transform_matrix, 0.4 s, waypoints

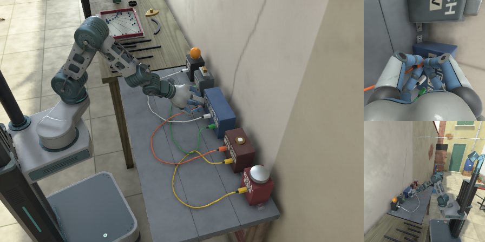R 646 -149 62, 78 -22 -59, 20 -80 57, 9, tips 0 -19 156, 9 0 152, 0 10 152, -19 0 156. Camera 48 -985 990, 36 60 -71, 86 -52 0
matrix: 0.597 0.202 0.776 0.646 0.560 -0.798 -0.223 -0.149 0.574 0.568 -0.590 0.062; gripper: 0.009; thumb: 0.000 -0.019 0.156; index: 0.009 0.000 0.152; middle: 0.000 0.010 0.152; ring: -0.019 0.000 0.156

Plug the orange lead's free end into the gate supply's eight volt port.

matrix: 0.588 0.200 0.783 0.655 0.568 -0.792 -0.224 -0.151 0.576 0.577 -0.580 0.063; gripper: 0.000; thumb: 0.000 0.006 0.140; index: -0.019 0.000 0.131; middle: 0.000 -0.018 0.131; ring: 0.018 0.000 0.129
